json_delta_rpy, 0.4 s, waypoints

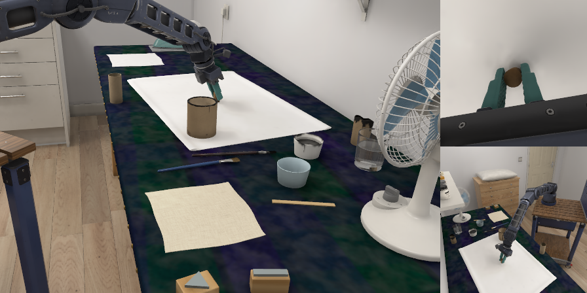R 422 978 787, 20 35 -91, 86 -50 0, 22. Camera 1089 -324 1269, -40 81 -43, 89 46 4

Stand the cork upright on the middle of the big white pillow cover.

{"arm": {"grip": 0.45}}
